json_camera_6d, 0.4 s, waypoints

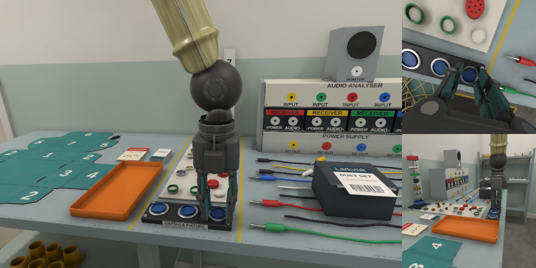R 33 141 467, 4 95 30, 98 2 -18, 34. Base. Camera 316, -3 -95 -31
{"arm": {"position": [0.033, 0.141, 0.467], "rotation": [0.176, -0.306, 0.936, 0.984, 0.020, -0.178], "gripper": 0.034}, "base": [0.000, 0.000, 0.000]}

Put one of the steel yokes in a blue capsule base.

{"arm": {"position": [0.033, 0.131, 0.464], "rotation": [0.177, -0.305, 0.936, 0.984, 0.022, -0.179], "gripper": 0.034}, "base": [0.000, 0.000, 0.000]}
